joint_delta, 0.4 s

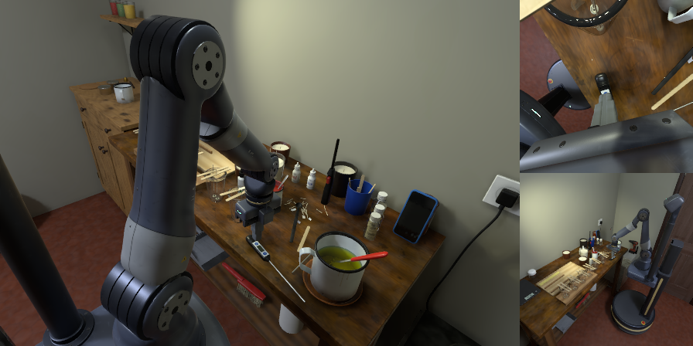R joints -12 23 112 0 44 -68, 384 69 48, 0 0 -100, 98 -18 0, 0. Torso joints 532. Base. Camera -37 -328 618, 61 58 -54, 71 -71 4

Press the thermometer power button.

R500528509500464505501 B500500500
